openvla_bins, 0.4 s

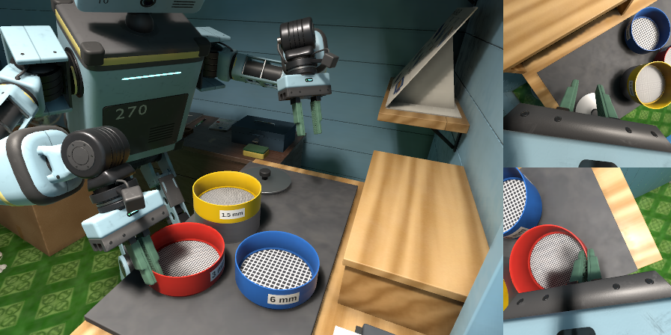R -157 168 509, 34 93 16, -59 35 -73, 4. L 130 -85 730, 13 99 7, -93 15 -34, 32. Camera 437, 3 -89 -45

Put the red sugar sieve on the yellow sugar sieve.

131 76 101 128 128 128 0 128 128 128 128 128 128 74
